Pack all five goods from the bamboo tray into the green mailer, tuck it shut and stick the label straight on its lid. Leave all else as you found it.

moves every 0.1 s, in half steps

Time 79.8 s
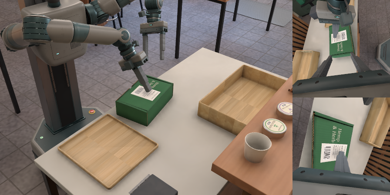C538 R505707532546585473573447457000e403623513 L511691571500582443416531544077e527624692

R479522511
R489526505
R494526502
hold
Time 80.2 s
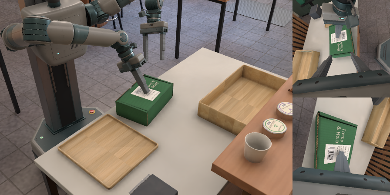C538 R503710533546585473573447457000e402624512 L511691571500582443416531544077e527624692

hold
R496496501
R494480502
R479474511
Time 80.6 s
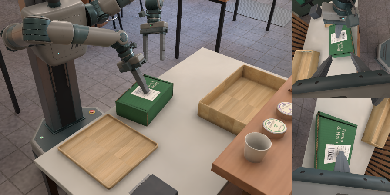C538 R503710533546585473573447457000e402624512 L511691571500582443416531544077e527624692

R464474521
R451484527
R449496528e482482498
R463510520e491494497
